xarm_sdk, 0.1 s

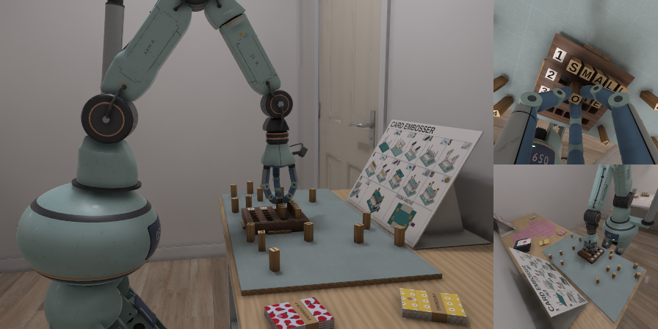R 393 13 82, 2 -1 -100, -5 -100 0, 15, tips 0 -15 146, 14 8 147, -14 8 147. Base. Camera 189 -1007 364, 11 98 -18, 99 -12 -3
arm.set_servo_cartesian([392.6, 12.9, 81.8, 179.7, -0.9, -2.7])
arm.set_gripper_position(92)
arm.move_thumb(0.0, -14.7, 146.2)
arm.move_index(13.7, 8.3, 146.7)
arm.move_middle(-14.3, 8.0, 146.6)
base.move(0.0, 0.0, 0.0)

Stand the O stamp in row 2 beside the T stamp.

arm.set_servo_cartesian([392.5, 13.0, 76.8, 179.7, -1.0, -2.7])
arm.set_gripper_position(3)
arm.move_thumb(0.0, -11.4, 145.0)
arm.move_index(7.8, 5.7, 143.9)
arm.move_middle(-9.1, 5.6, 144.4)
base.move(-0.2, 0.2, 0.0)
